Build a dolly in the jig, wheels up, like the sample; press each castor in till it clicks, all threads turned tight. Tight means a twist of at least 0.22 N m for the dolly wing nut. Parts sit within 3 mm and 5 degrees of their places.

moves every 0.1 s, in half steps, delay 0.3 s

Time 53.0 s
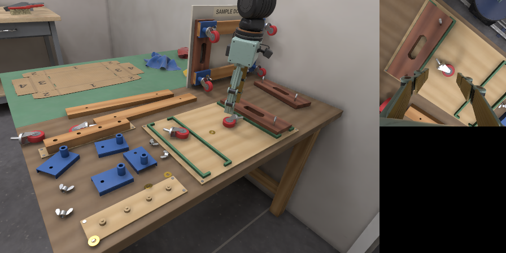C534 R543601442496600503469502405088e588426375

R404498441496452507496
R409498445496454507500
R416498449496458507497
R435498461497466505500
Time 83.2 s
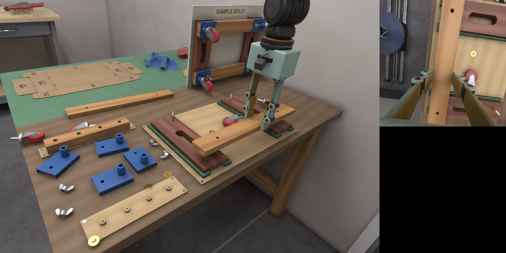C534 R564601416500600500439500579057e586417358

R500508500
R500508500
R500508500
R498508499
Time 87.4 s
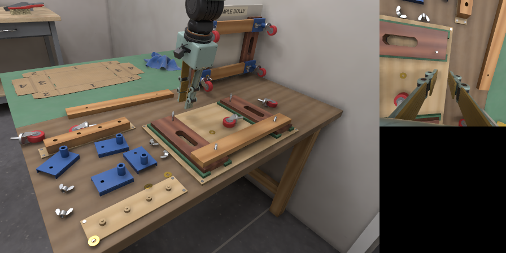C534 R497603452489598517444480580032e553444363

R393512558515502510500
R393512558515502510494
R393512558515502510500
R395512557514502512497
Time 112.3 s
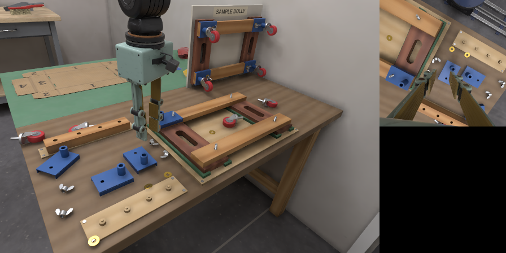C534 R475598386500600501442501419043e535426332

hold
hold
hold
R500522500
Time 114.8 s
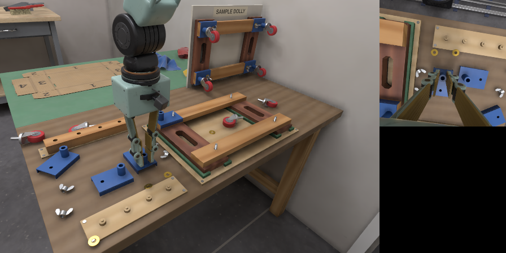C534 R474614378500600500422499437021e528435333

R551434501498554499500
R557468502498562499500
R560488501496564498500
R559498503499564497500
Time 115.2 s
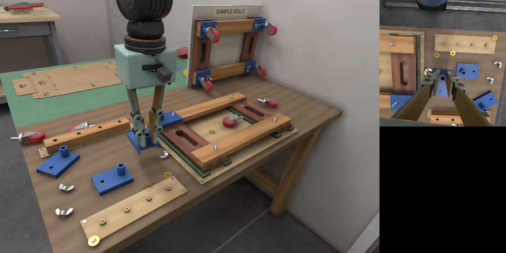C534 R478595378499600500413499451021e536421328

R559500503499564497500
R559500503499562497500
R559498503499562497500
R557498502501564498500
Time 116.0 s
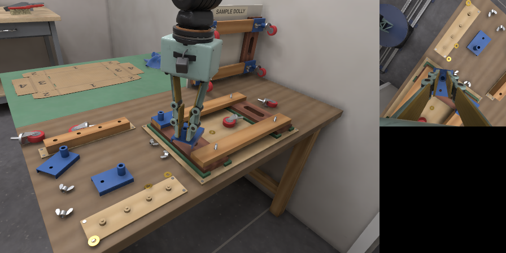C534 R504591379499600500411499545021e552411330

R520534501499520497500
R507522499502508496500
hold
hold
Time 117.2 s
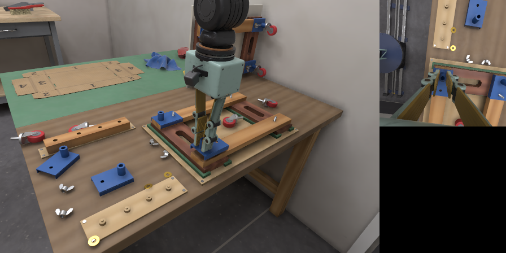C534 R516600380500600500439500579021e554413335

R500508500
R500508500
R500510500
R500508500
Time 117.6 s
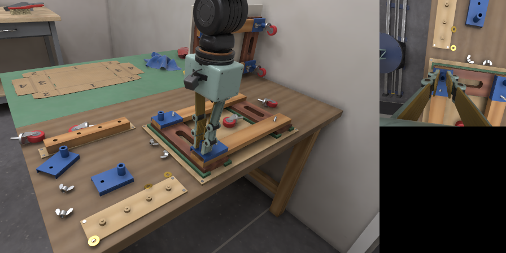C534 R516602380500600500439500579021e553415336

R500508500
R500508500
hold
hold
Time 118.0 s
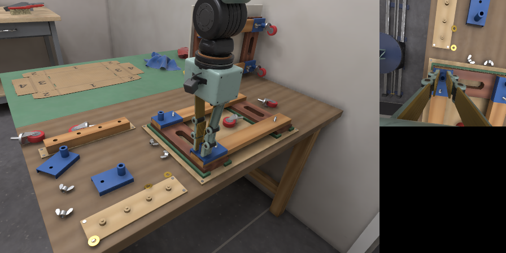C534 R516605380500600500439500579021e552416337

R500500500
hold
R500500500500500500519
hold
hold
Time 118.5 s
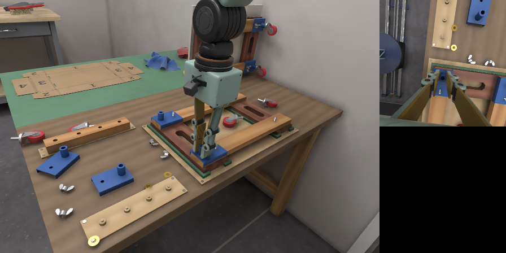C534 R516606380500600500438500579021e552417337

hold
hold
hold
hold
hold
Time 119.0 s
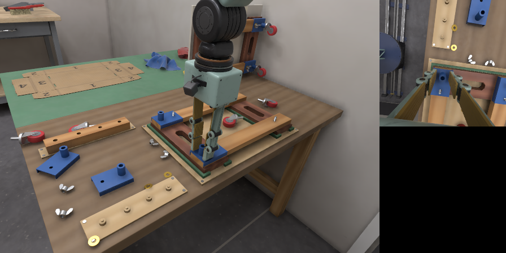C534 R516606380500600500438500579040e552417337

R500478500
R498456499499500502500
R490444488495496506500
R477452479490492511500
R464472469486488515500
R454494459480486521500
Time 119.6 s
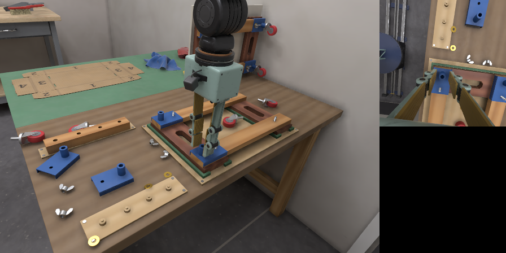C534 R515599379498600500438499579040e555411334

R444514452474484525500
R439520447470482528497
R428528439466478532500
R421536431460476536496
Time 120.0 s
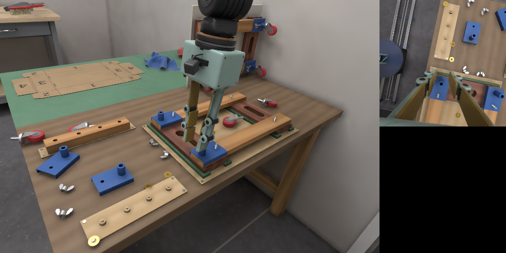C534 R507595372487598488431500573040e557411335

R417538429456476534500
R419538430456476534500
R422534432457478532500
R428534435457480528500
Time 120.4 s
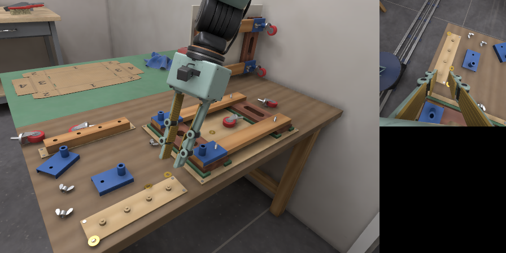C534 R494600360474590466421501562036e552421343

R431532436458480526497
R432532439459482524497
R439530443461484520500
R452526453468488515500
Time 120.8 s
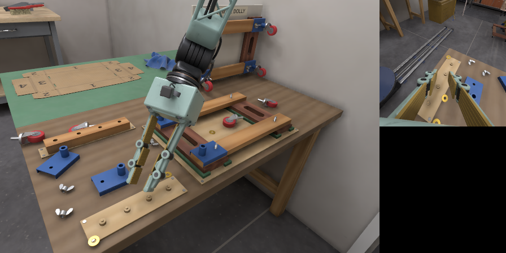C534 R475608343468567433410501544034e537452356

R465518467474492512500
R484508483
hold
hold
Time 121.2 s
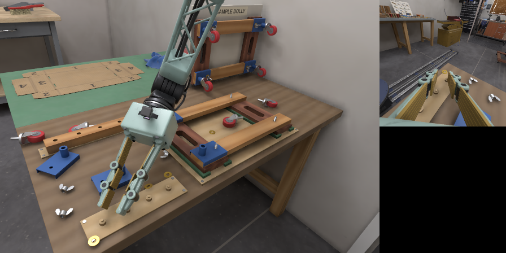C534 R463613333472545415405501532033e527476359

R500504500499502502500
R498504495
R493510483
R487518469
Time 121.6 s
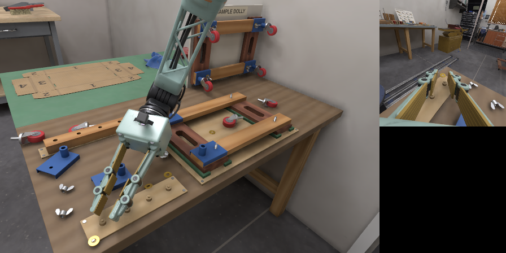C534 R462614331471541413405500532033e526478360

R483522458
R486520457
R488516465
R493510479
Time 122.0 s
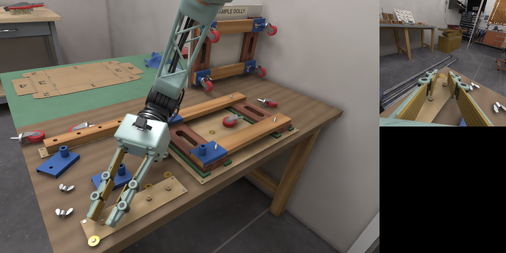C534 R460617327471540413405500532033e523480358

R497508487
R498508490500498500484
R500506491499498497500
hold
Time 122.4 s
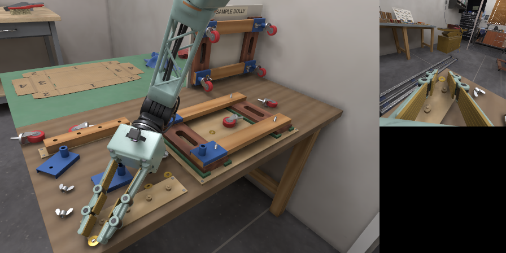C534 R458619321470541414405499532033e521480356

hold
hold
hold
R501484498
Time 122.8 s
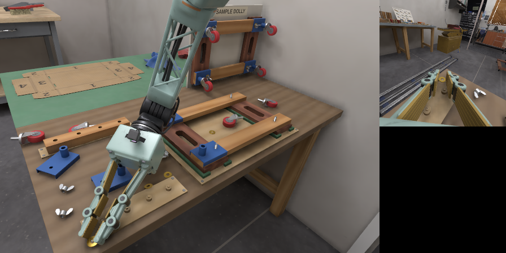C534 R457619320471540413405499532022e520480355

R502458501
R506424505
R514406516
R536410536
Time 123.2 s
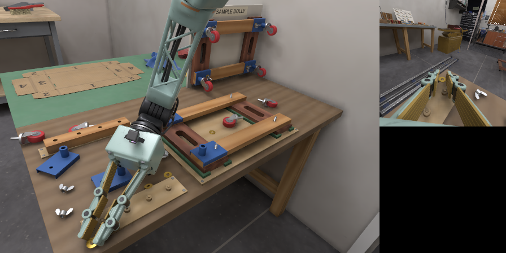C534 R457618320471540413405500532022e520479355

R555428555497498501500
R569456573
R579480580
R582496582
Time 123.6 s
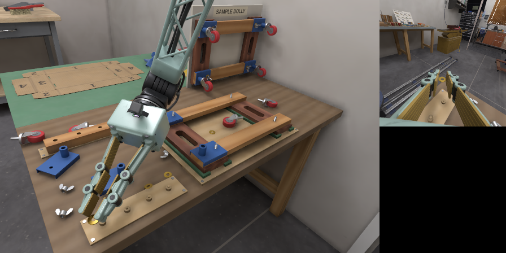C534 R461600324470542414405500532022e527462353

R582500582
R581502583
R582504582
R582504582
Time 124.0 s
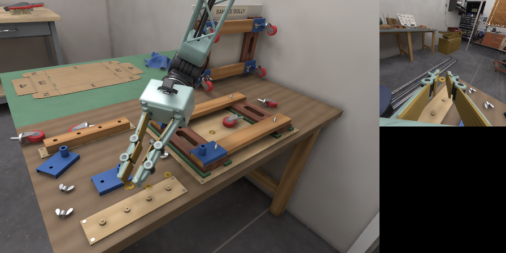C534 R477594340470540414406499533022e541459363

R583502584
R583502584
R584504582
R582504582
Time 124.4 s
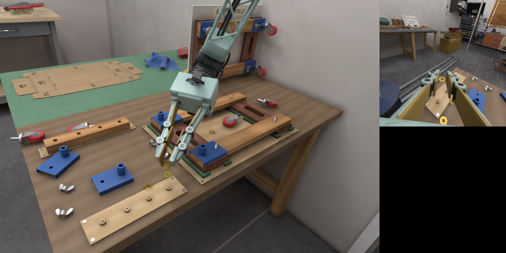C534 R495594358470540414405499533022e554462374

R582506582
R578516577
R569528568
R546536546
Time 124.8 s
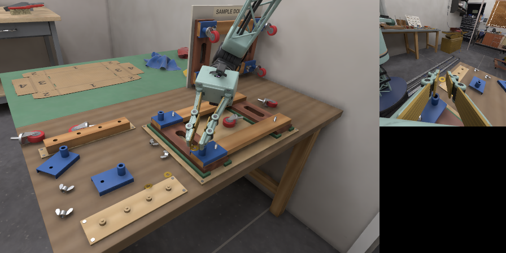C534 R515594378470540414405499533022e571468385

R524536523
R510524507500498500500
R504510502
hold
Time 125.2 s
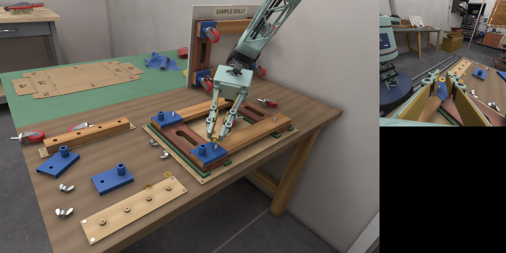C534 R527599390470540413405499532022e578476390

hold
R502500501
R503500504
R503502508
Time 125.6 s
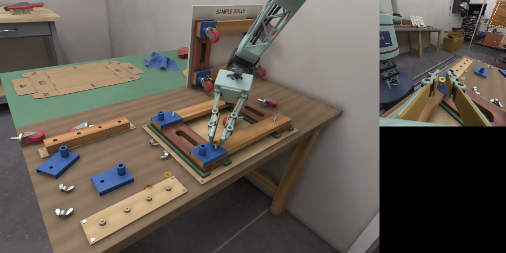C534 R528602391471540413405499532022e579479392

R502506505
R502510501
R500510500
R500510500
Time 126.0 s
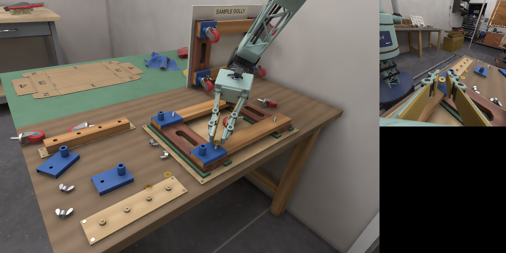C534 R528602392471540413405499531022e579480392

R500510500
R500512500
R500512500
R500510500
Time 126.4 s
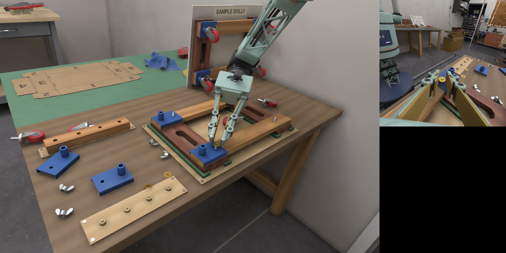C534 R529604392471540413405499531022e579482393

R500506500
hold
hold
hold
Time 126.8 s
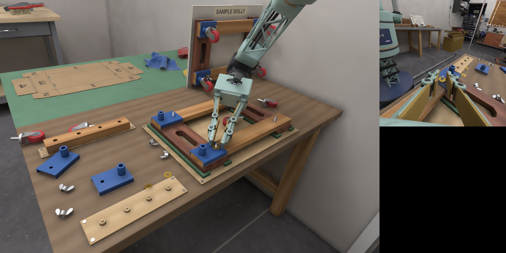C534 R529606392471540413405499531022e579483393

R500500500500500500514
hold
hold
hold
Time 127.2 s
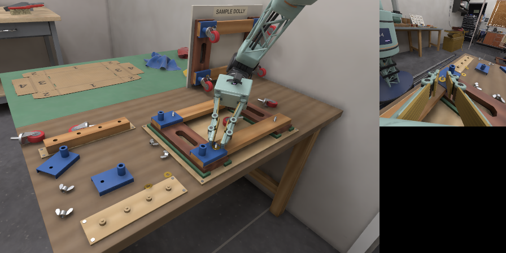C534 R529607392471540413405499532022e579483393

hold
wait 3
R500478500
R496454498
R480432495504490500500
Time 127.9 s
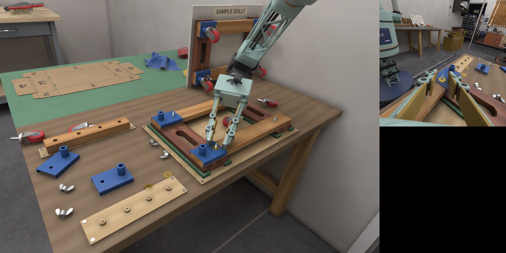C534 R529607392471540413405499532036e579483393

R456428489508476497500
R427444481511460496500
R406466473513448497500
R392490470514442498500
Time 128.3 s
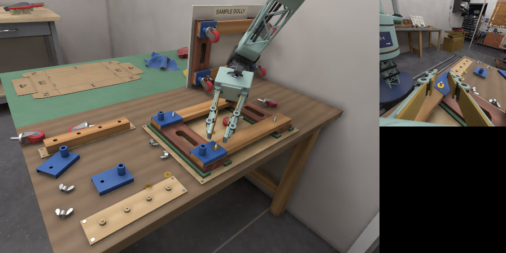C534 R527598392472541413404499530036e578476390

R391506468516440499500
R396530470515442501500
R408556474513450502500
R433580482507464504500
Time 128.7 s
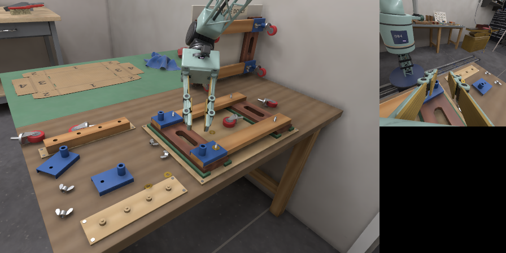C534 R508589387504550414400499495036e553475378

R462594487504480504500
R485582495503492504500
R495558497
R498532499
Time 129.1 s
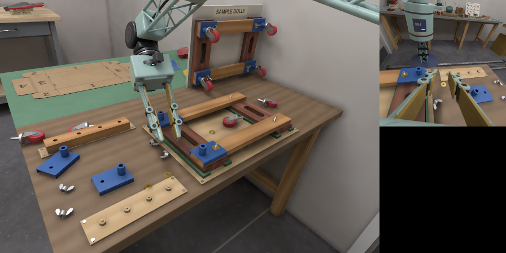C534 R488602382535559427410500457036e525497365

R500512500
hold
hold
R501508489500488500500
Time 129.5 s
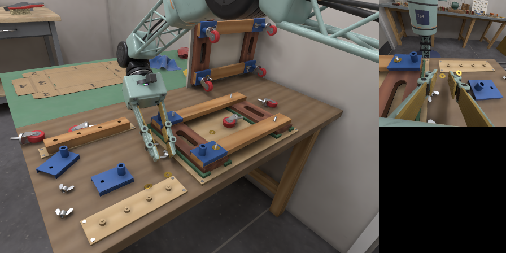C534 R487613381536559428411500455036e524503365

R504516479500476500500
R507526468501472498500
R516530463501476498500
R516526468503486499500
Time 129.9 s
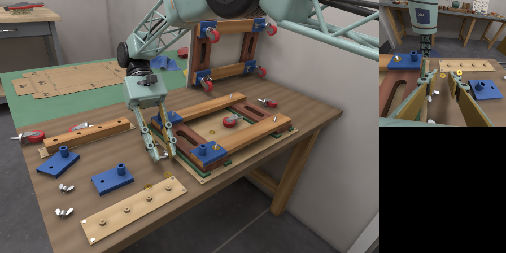C534 R487613380537560429412499453036e523503365

R514516480
R508508493
R503504499500500500482
hold
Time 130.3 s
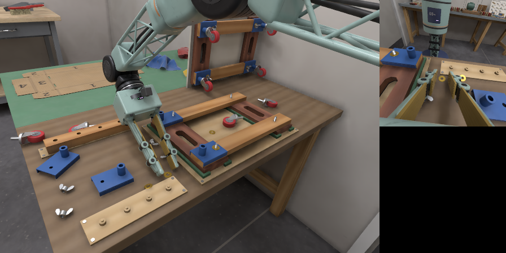C534 R490619373549559436421500439036e517501358

R501504498
hold
hold
hold
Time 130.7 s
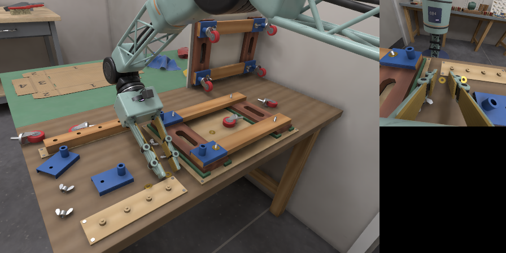C534 R491620372549560436421500439034e517500358

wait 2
R500482500
R501456503500498500500
R501422512502492501500
R499408524500482500500
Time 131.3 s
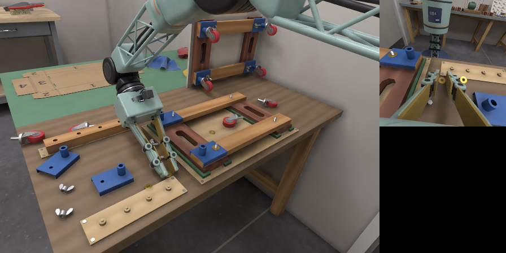C534 R491619372549559436421500439022e517499358

R498416548500464500500
R500438572499446497500
R500466580499436493500
R501488583501432494500
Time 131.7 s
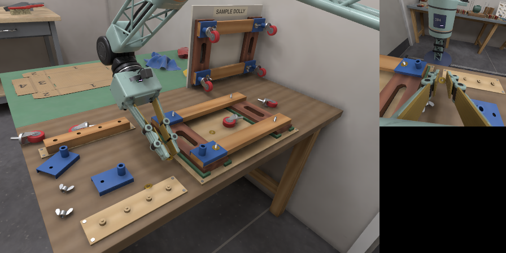C534 R491601378556562444430499429022e517488355

R501500583503432495500
R500500585504432496500
R499500587504430497500
R497500586504430500500
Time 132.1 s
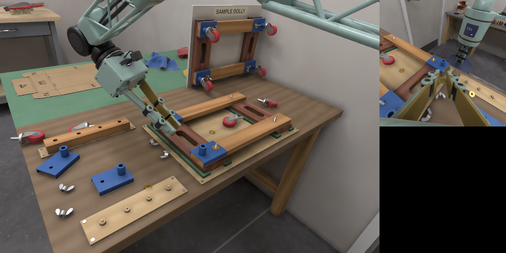C534 R491596394574560470463498407022e511494350

R496500588506430501500
R496500588504430502500
R496504583503434504500
R497508577503440504500
